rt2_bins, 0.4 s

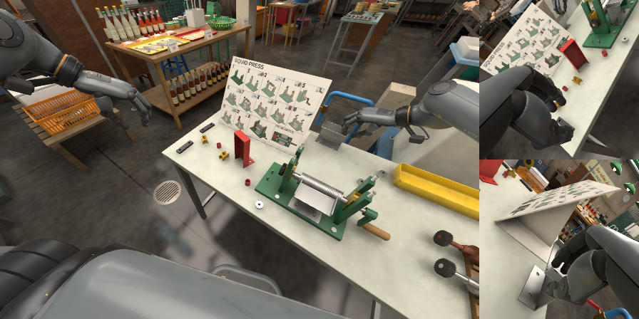R 692 -277 906, 23 23 -95, 36 88 30, 22, tips 16 28 124, 25 66 124, 6 66 125, -13 40 66. L 401 390 1040, 0 0 -100, -64 77 0, 32, tips 16 -22 123, 26 -71 125, 6 -71 125, -15 -71 121. Base. Head 14 50. Camera 125 19 1312, 62 16 -77, 25 -97 0

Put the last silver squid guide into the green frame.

0 128 128 128 128 128 128 228 128 134 128 128 125 127 128 122 128 128 128 128 128 128 128 128 128 128 168 128 128 128 128 128 128 128 128 128 128 128 128 128 128 128 128 128
